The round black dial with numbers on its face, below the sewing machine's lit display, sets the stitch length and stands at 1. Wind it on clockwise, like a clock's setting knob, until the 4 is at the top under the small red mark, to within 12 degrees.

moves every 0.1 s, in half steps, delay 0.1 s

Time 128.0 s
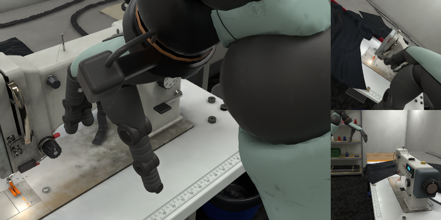C536 R490561315500600500432500573096t515488623i526605624m505606625r484606622l460602603e546577266

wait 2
Rr501490501l500498501
Rr504458494l505476507
Rr505437467l511447495
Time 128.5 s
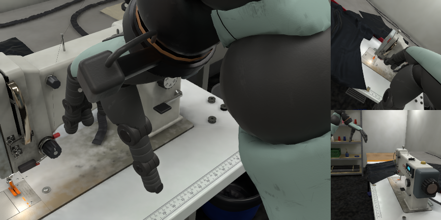C536 R490561315500600500432500573096t515488623i526605624m505606625r484600622l461600604e546577266

Rr504448447l512439467
Rr501477456l507461453
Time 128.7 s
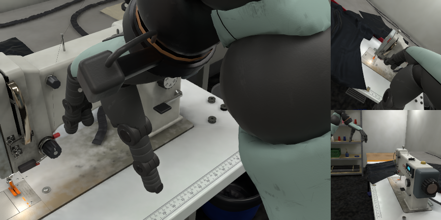C536 R490561315500600500432500573096t515488623i526605624m505606625r489551604l469562606e546577266

Rr500496478l502489465
Rr500499493l499502485
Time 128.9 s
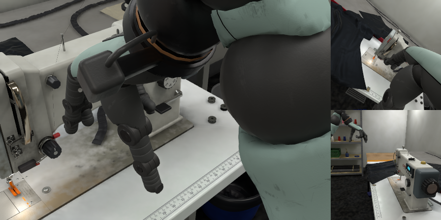C536 R490561315500600500432500573096t515488623i526605624m505606625r489540572l473536570e546577266

Rr500500495l500501494
B502497500
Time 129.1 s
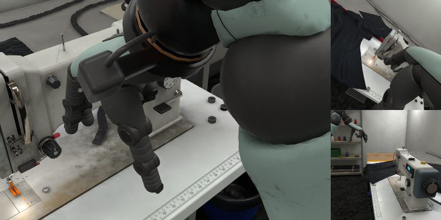C536 R490561315500600500432500573096t515488623i526605624m505606625r489539569l473538563e546577266

B509488500
B517476500
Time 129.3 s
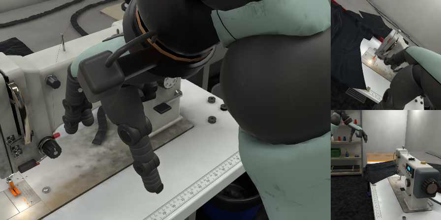C536 R491561316500600500432500573096t515488623i526605624m505606625r489540566l473538560e547577268

B525465500
B530457500
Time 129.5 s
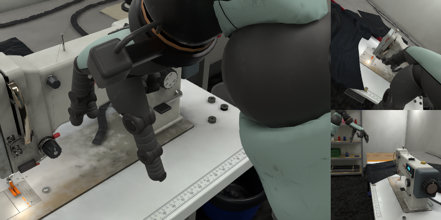C536 R492561324500600500432500573096t515488623i526605624m505606625r489540566l473538560e549577277

B533453500
B533453500
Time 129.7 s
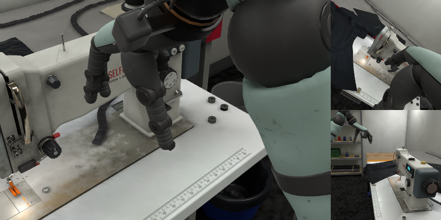C536 R495561336500600500432500573096t515488623i526605624m505606625r489540566l473538560e551577289

B531455500
B527462500
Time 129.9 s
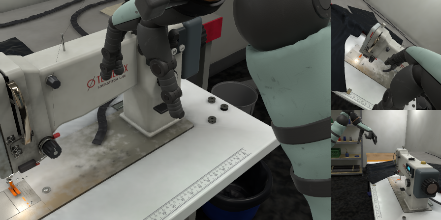C536 R497561349500600500432500573096t515488623i526605624m505606625r489540566l473538560e554577302

B521471500
B513482500
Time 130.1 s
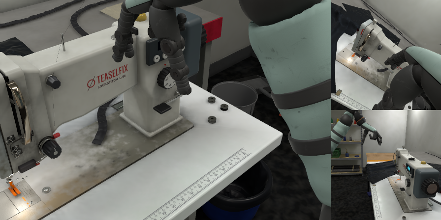C536 R499561359500600500432500573096t515488623i526605624m505606625r489540566l473538560e555577310

hold
hold
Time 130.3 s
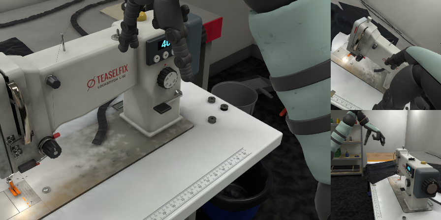C536 R500561363500600500432500573096t515488623i526605624m505606625r489540566l473538560e556577313

R501502498500502503500 B498500500
R506510515503508510500t500503501i500497501m500496500
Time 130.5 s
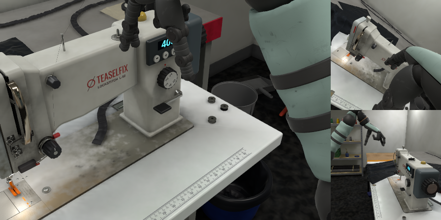C536 R500561362500600500432500573096t515488623i526605624m505606625r489540566l473538560e556577312

R515522529505514519500t500507501i499493501m500493500
R518532539508520529500t500510501i499490501m500490500
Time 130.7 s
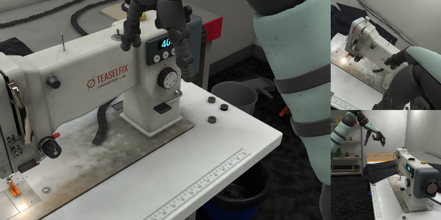C536 R501562364495600501435496576096t515489623i526604625m505604625r489540566l473538560e561579309

R524540548510528533500t500511501i499490500m500489500
R528546556511532536500t500510500i499490500m500489500
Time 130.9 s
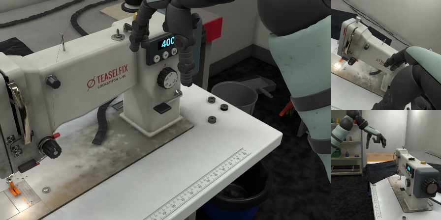C536 R503566369483598505443486581086t515496624i525596626m505598625r489540566l473538560e568583304

R528552562514534538500t500511500i499490500m500489500
R532556567517536538500t500511500i499489500m500489500
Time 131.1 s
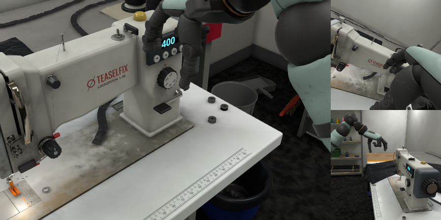C536 R505571376471595512456476586073t515502625i524590626m505591625r489540566l473538560e575586298

R532560570518536536500t500504500i500499500m500498500
R534562574520536533500t500513499i500495499m500494499r500500498l500500498
